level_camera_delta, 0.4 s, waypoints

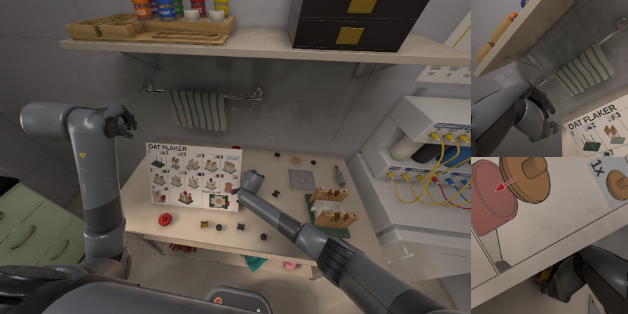R 86 717 470, 27 96 3, -16 2 99, 23, tips 17 27 123, 25 66 124, 6 65 124, -13 40 61. L -345 332 429, -5 94 34, 9 34 -94, 14, tips 16 -31 123, 25 -62 124, 6 -62 124, -13 -40 66. Base. Camera 738, 0 73 68, 100 0 0

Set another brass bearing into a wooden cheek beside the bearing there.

R506479498501500499485t503520495i499489497m500491497r500501497 L500500500500500500501t500501500i500500500m500500500r500500500 B500500500
